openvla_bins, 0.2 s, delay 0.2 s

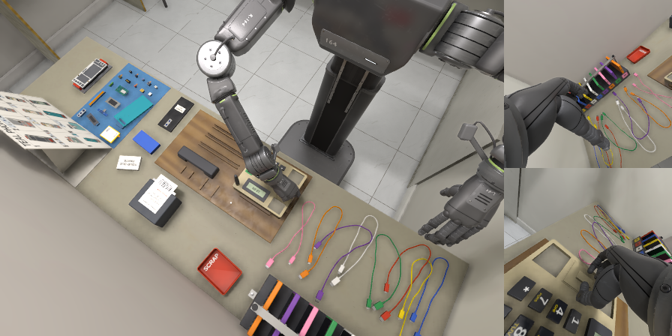R 117 79 897, 5 34 94, 83 51 -23, 10, tips 15 23 90, 14 55 92, 5 36 60, -8 34 52, -18 33 47. L 363 88 523, 3 36 93, 58 -77 27, 81, tips 13 10 103, 18 -89 104, 3 -90 105, -11 -90 102, -24 -88 86. Base. Camera 1738, -3 -36 -93

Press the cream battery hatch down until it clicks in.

128 127 124 126 127 130 34 128 128 128 128 128 128 128 129 129 128 128 129 128 128 128 128 128 128 128 128 128 255 128 128 128 128 128 128 128 128 128 128 128 128 128 128 128 128 128 128
